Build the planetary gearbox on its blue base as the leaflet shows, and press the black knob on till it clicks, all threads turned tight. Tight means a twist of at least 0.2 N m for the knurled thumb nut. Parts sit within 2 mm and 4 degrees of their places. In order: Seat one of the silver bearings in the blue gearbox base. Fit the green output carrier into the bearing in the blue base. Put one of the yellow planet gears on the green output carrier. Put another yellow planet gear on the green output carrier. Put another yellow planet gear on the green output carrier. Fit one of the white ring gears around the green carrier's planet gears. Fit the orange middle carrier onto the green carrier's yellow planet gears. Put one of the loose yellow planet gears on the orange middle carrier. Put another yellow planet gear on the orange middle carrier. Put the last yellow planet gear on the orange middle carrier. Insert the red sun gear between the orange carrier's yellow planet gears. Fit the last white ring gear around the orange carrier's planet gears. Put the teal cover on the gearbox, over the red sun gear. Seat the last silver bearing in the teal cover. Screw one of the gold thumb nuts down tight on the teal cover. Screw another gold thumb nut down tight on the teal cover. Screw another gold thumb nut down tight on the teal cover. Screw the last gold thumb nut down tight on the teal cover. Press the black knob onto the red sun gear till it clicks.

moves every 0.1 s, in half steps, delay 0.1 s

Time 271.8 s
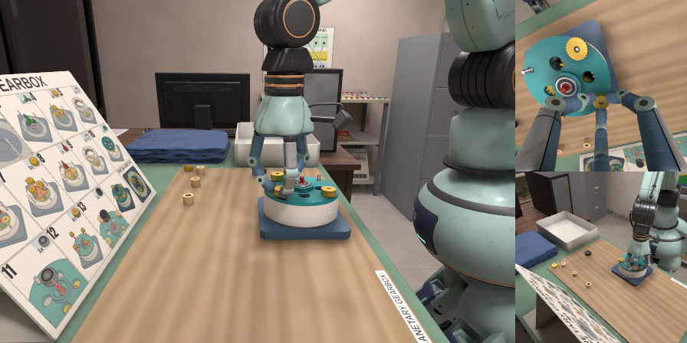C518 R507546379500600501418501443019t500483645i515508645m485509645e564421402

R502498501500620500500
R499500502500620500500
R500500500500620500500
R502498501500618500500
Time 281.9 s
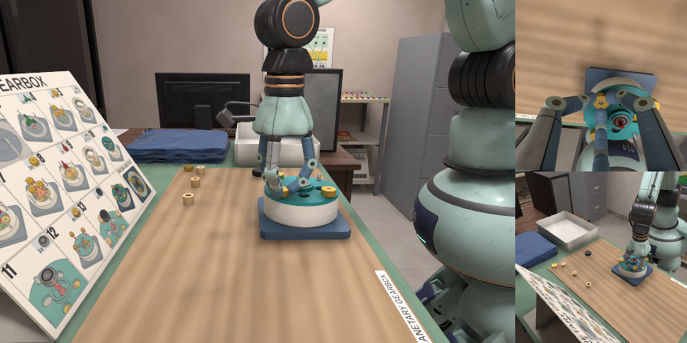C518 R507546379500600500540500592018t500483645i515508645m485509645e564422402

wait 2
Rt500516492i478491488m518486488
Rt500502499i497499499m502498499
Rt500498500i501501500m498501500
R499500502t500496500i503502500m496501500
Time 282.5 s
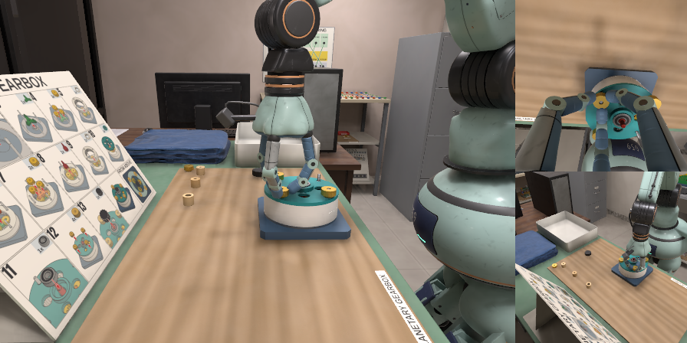C518 R507546379500600500543500590020t500482646i516507646m485510645e564421402

Rm497501500
R500500500
Rt500499500i502502500
Rt500498500i502502500m498501500
Rt500497501i502503501m497501501
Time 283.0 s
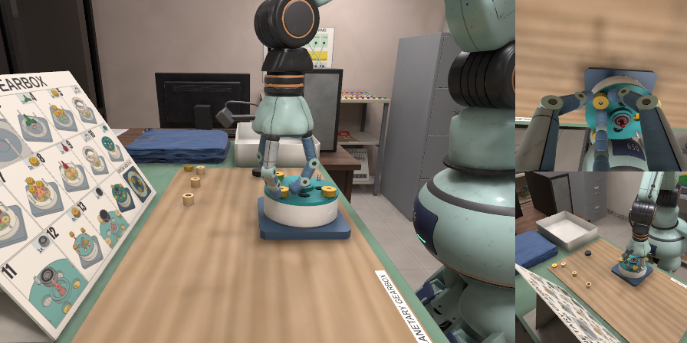C518 R507546379500600500543500590028t500478646i520510646m481512645e564421402

Ri502502501
R500494500t500498501
R500482500
R496472507500494500500t500498500i502501500m498501500
R487470520500480500500
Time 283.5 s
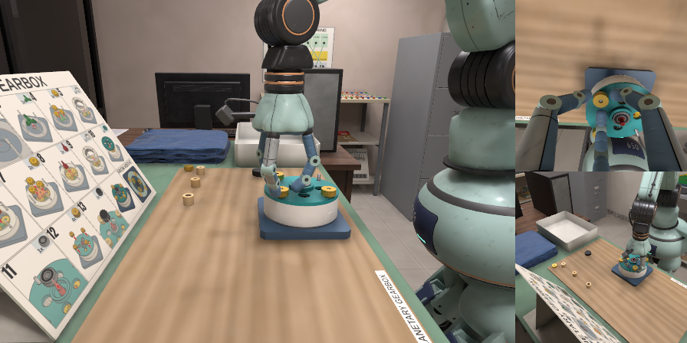C518 R507544379500600500543500590032t500476647i521512646m479512646e565421403

R478476534500466500500
R470484543500454500500
R469494547500448500500
R468498549500442500500
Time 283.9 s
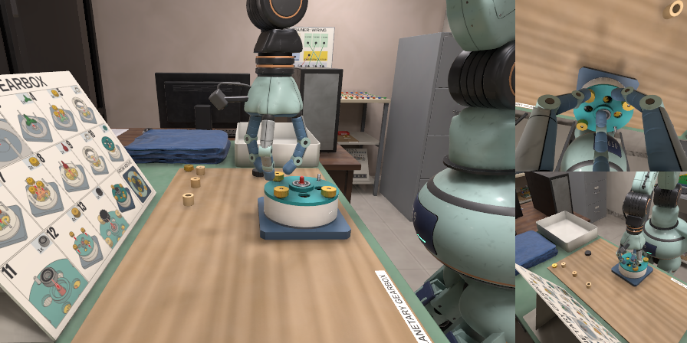C518 R502539387500600499516501599036t500474646i523513646m478513646e565420406

R468498549500438500500
R468500549501434503500
R469502547501430503500
R469502547500426500500
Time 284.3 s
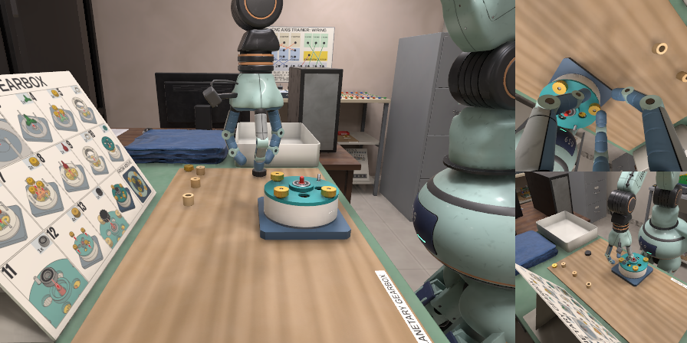C518 R496539397500600499476501597036t500474646i523513646m478513646e563422409

R468502549500422500500
R469504549502418501500
R470504548501418503500
R469504547500416500500
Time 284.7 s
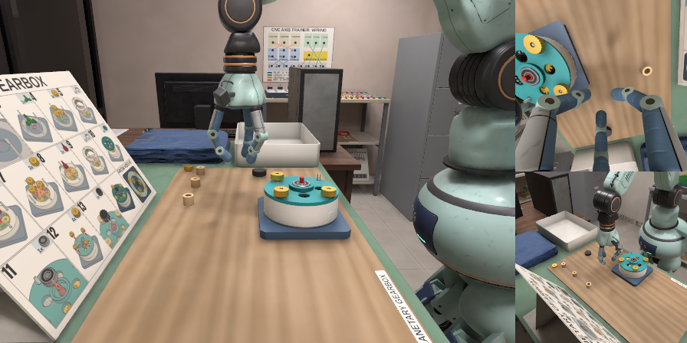C518 R489539407500600500426501568036t500474646i523513646m478513646e558424412

R468504549500414500500
R468506549499412502500
R470506548501412503500
R470506548502410501500
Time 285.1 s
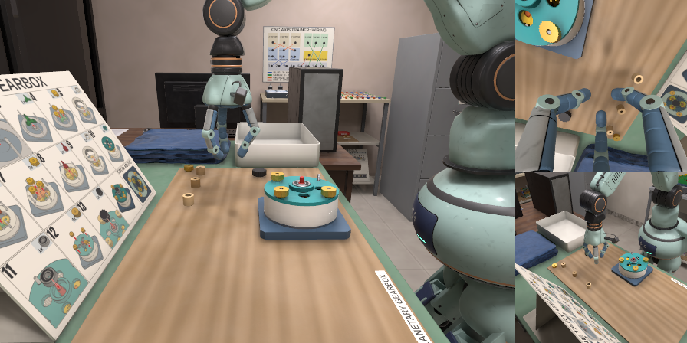C518 R482540417500600499401500511036t500474646i523513646m478513646e553428416

R469506547502410501500
R469508547500412500500
R468508549500412500500
R468508549501414503500
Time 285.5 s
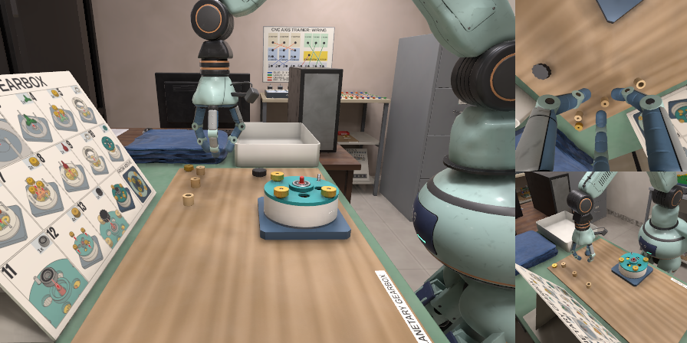C518 R476541428501600499416500446036t500474646i523513646m478513646e548432420

R469510547501414503500
R469510547502416501500
R469510547500418500500
R470512548500422500500
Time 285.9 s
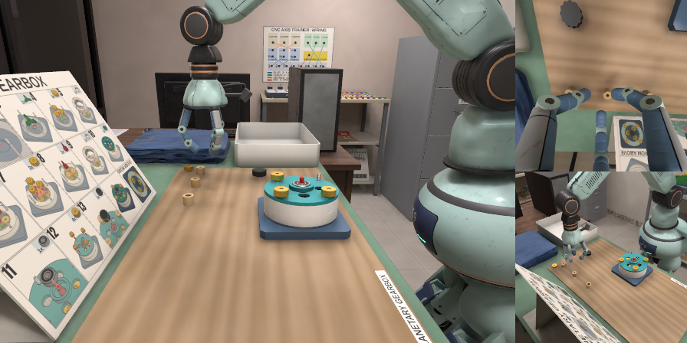C518 R469543438500600500465500406036t500474646i523513646m478513646e543438424

R470514548501426503500
R470514548501428503500
R470516545500432500500
R470518545500436500500
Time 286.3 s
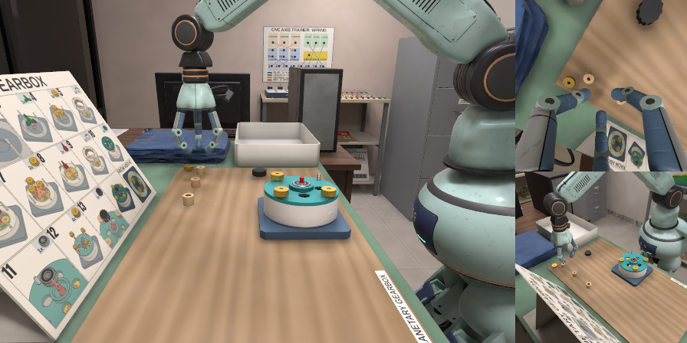C518 R462546448500600500521500402036t500474646i523513646m478513646e537445429

R470522545501440503500
R472526544501446503500
R476530537502456501500
R484536526500464500500
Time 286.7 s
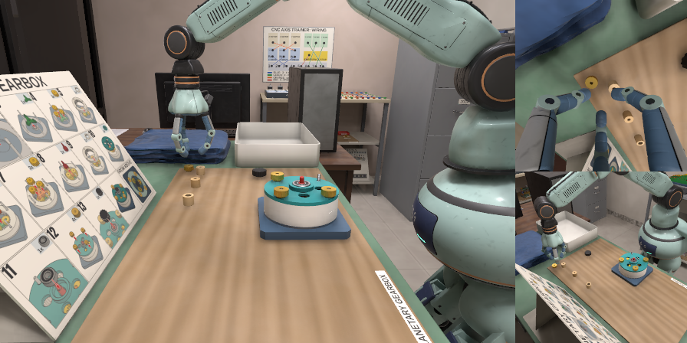C518 R455550458500600500561500421036t500474646i523513646m478513646e532455434

R491532513500476500500
R497516505
hold
hold
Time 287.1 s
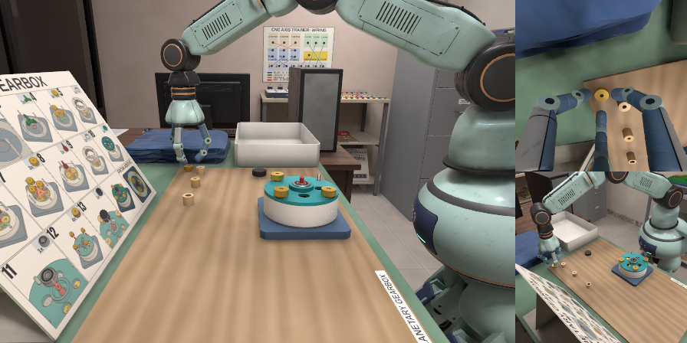C518 R453556462501600500575499434036t500474646i523513646m478513646e529461436

R503510499501500503500
R503518499
R500524500
R500526500t500504500i496498500m504498500
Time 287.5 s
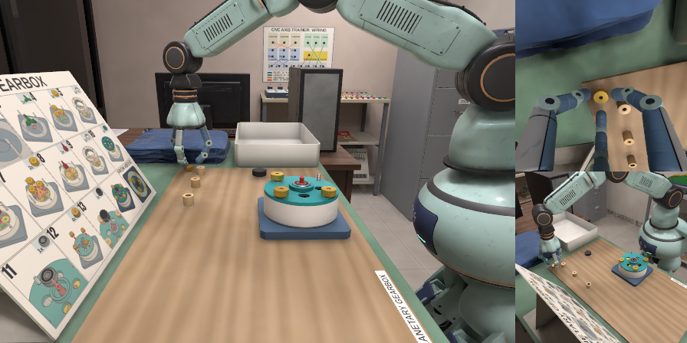C518 R453559462499600500575501434036t500474646i523513646m478513646e529462437

R500520500t500503499i496498499m503498499
R500510500t500504500i496498500m503498500
Rt500503499i496498499m503498499
Rt500506498i492496497m508495497
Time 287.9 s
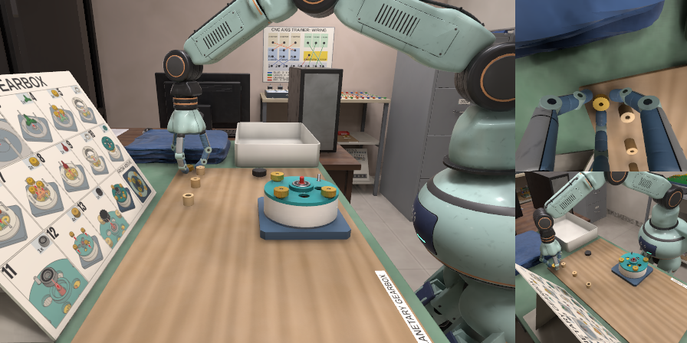C518 R453562462500600500575501434030t500477646i520511646m480511646e528463437

R500502500t500508497i490494496m510494496
Rt500509497i489494495m511494495
hold
hold
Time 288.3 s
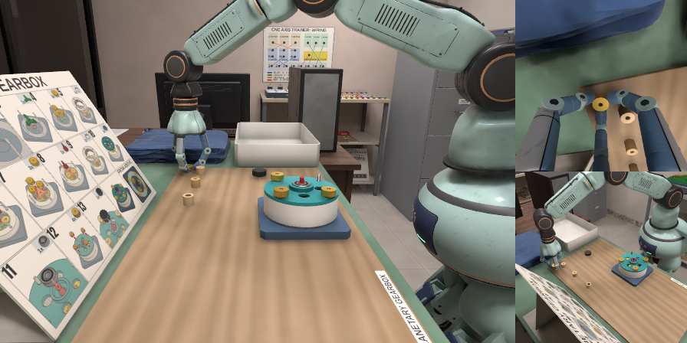C518 R453563462499600500575501434020t500481645i515509645m484509645e528463437

Rt500507497
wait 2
R500492500
R501482498
R504466497
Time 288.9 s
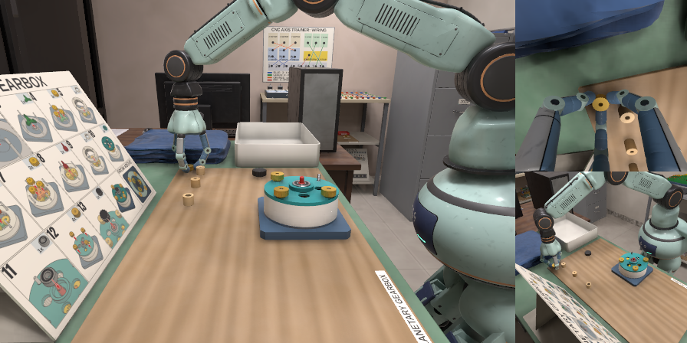C518 R453561462499600500575501434020t500482645i515509645m485509645e529462437

R509454491500496500500
R534452470500492500500
R558458449500488500500
R574464437500484500500
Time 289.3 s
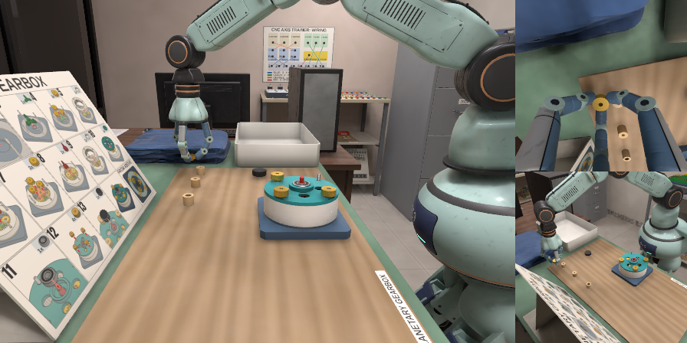C518 R457554459499600500577501436020t500482645i515509645m485509645e532454434

R579468431499482497500
R581474432499480497500
R582476430499478497500
R581476432499478497500
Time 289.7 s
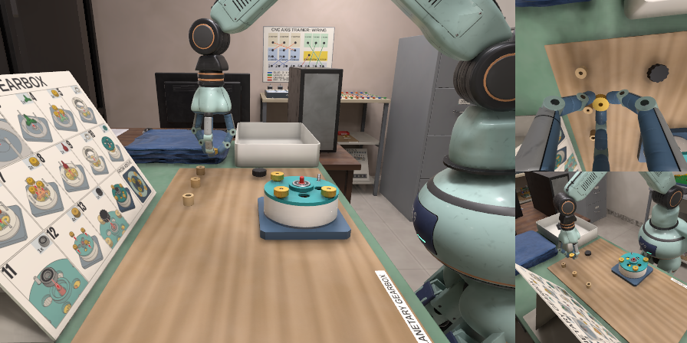C518 R474547445499600500584501446020t500482645i515509645m485509645e545437427

R580478429498478499500
R583480428498476499500
R583482428499476497500
R582482430499476497500
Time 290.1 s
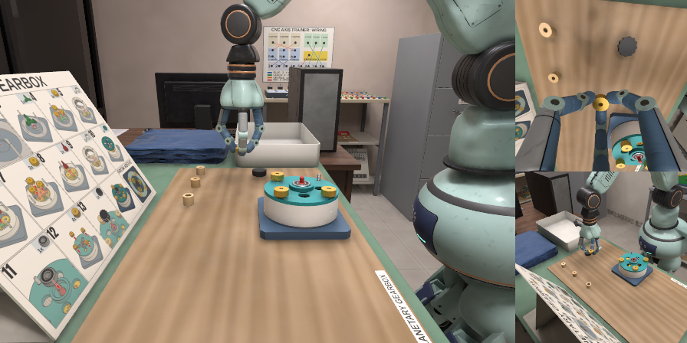C518 R491542430499600500592501461020t500482645i515509645m485509645e558425420

R582484430498478499500
R582486430498478499500
R582490430499478497500
R579494431499482497500
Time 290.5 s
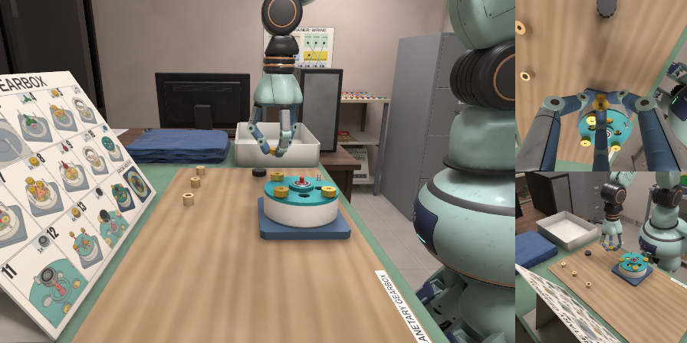C518 R509539415499600500597501478020t500482645i515509645m485509645e573416414

R573498434498484499500
R556510450498488499500
R534520470499492497500
R514514487499496497500
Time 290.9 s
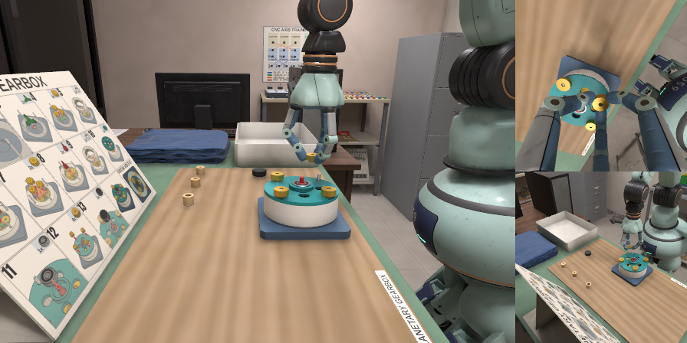C518 R525539401499600500599501490020t500482645i515509645m485509645e583413412

hold
R501500498
hold
R500502500
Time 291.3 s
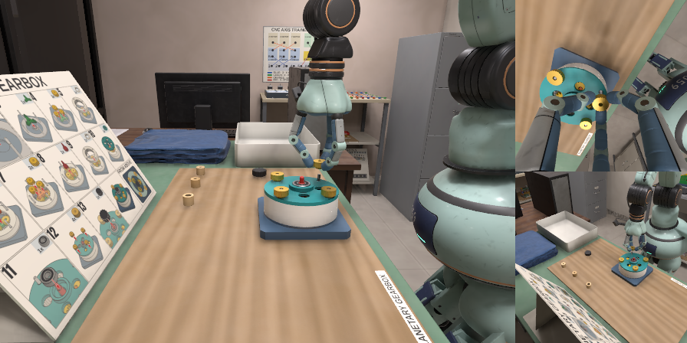C518 R527541400500600500600500491020t500482645i515509645m485509645e583413412

hold
R501502503
R501506503
R500508500
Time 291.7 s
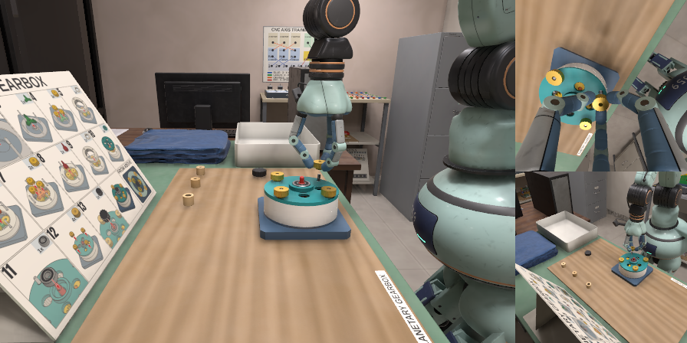C518 R527541400500600500600500491020t500482645i515509645m485509645e583413412

R500508500
R500508500
R500508500
R500508500
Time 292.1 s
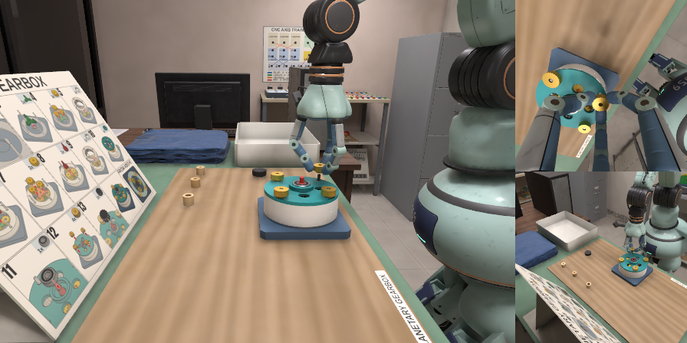C518 R527543400500600500600500491020t500482645i515509645m485509645e581414411

R500510500
R500510500
R500508500
R500506500
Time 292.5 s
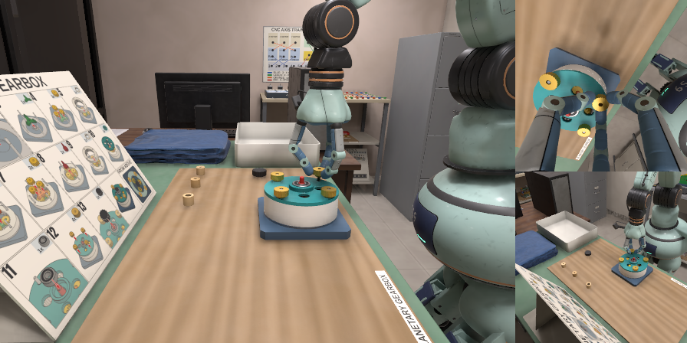C518 R527545400500600500600500491020t500482645i515509645m484509645e579414411

R502506501
R502506501t500508496i492494496
hold
hold
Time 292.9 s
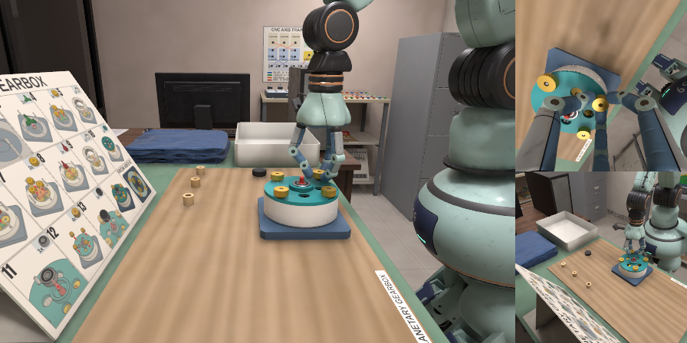C518 R527546400500600500600500491020t500482645i515509645m484509645e578414411

R502502501500548500500t500510496i490493495m513494494
R503502499500598500500t500516492i483489489m520490488
R503502499500616500500i481489488m521488487
R503502499501620498500t500517491
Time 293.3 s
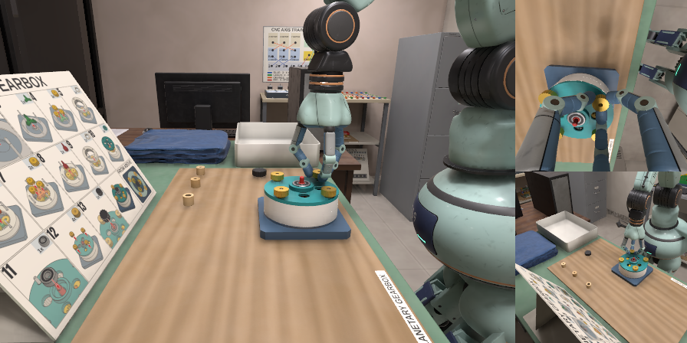C518 R527546400499600500586501448019t500482645i515508644m485509644e578414411

R503500499501620498500m519488488
R503500499500618500500
R503500499500618500500
R501500498500620500500
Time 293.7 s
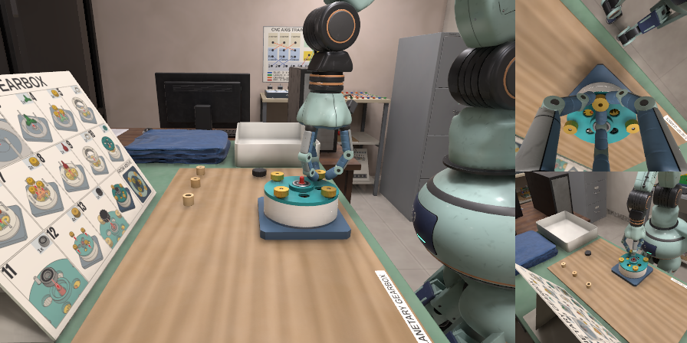C518 R527546400499600500514500401019t500482645i514508644m485509644e578414411

R501500498500620500500
R501500498498620499500
R500500500498620499500
R500500500501620498500
